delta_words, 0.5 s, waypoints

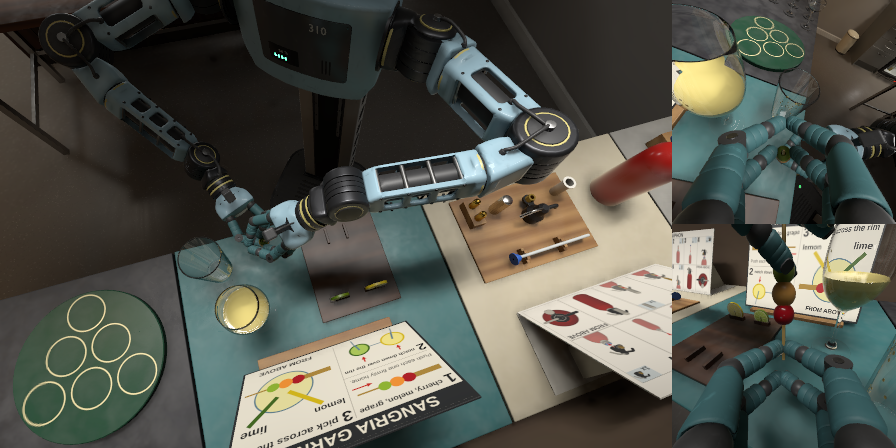R -134 707 198, 61 31 -73, -77 0 -64, 0, tips 19 -6 130, 19 6 130, -19 2 128, -19 -8 129. L -121 604 164, -72 67 -18, -48 -28 83, 0, tips 19 9 130, 19 -5 130, -19 -15 131, -19 14 131. Camera 795, 5 95 32, 100 -5 0

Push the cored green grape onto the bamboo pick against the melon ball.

R down 1t500526483i500463469m500469473r500534474 L right 1 up 1 open 40t500520501i500477501m500488500r500513500
